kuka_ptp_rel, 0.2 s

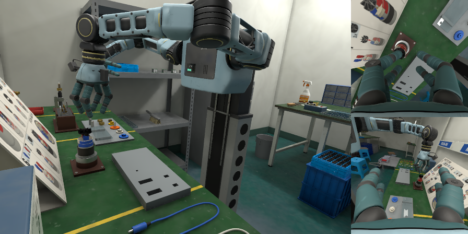R joints -40 116 12 94 23 78 138, 449 -240 287, 2 100 -7, 98 -1 20, 112, tips 19 -66 131, 19 66 131, -19 66 131, -19 -66 131. L joints 100 18 -101 72 -78 80 -95, 558 49 174, 5 -7 -100, -85 -53 -1, 28, tips 19 22 131, 19 -22 131, -19 -25 134, -19 22 131. Torso joints 683. Base. Camera 680 662 323, -55 -79 -26, -83 55 6

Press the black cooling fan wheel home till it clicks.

R: PTP_REL {A1 -0.24, A2 0.09, A3 0.13, A4 -0.22, A5 0.09, A6 0.14, A7 -0.01}
L: PTP_REL {A1 4.70, A2 12.86, A3 -2.00, A4 21.13, A5 -6.04, A6 -8.08, A7 22.70}
L: GRIP(27.7)
